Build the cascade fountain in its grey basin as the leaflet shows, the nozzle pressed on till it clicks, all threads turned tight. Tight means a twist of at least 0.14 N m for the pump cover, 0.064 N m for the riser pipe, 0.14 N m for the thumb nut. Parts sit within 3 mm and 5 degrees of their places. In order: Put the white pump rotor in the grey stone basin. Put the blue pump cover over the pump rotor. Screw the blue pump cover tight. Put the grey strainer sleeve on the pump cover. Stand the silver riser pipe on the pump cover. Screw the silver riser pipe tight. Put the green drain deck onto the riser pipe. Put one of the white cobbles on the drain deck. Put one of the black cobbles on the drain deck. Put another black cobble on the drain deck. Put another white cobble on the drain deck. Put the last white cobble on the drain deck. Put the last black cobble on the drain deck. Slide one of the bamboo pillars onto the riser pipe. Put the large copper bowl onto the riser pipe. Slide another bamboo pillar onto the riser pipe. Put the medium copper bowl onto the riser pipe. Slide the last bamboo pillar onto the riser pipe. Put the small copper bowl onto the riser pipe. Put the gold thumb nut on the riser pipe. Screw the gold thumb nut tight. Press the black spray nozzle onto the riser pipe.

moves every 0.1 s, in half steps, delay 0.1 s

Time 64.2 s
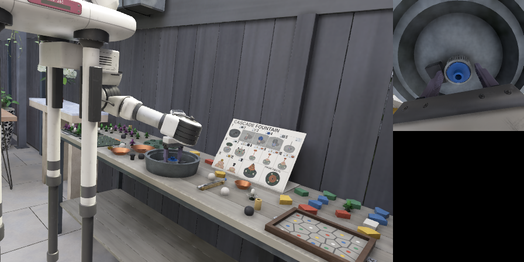C510 R480601589500600500425500434074e495544499

R509440494501480501500
R513446490503464503500e500476483
R519462485503450503500e496484476
R521476482504440504500
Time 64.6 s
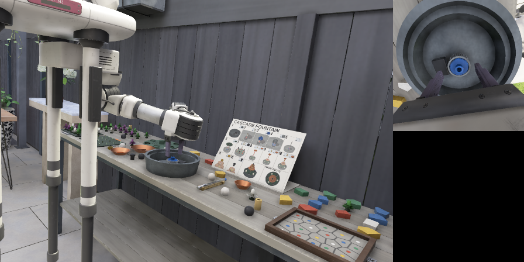C510 R481591588499600501435500424074e496538498

R524486479503434506500
R524492479503432506500
R524494479501432504500
R526496478500434506500
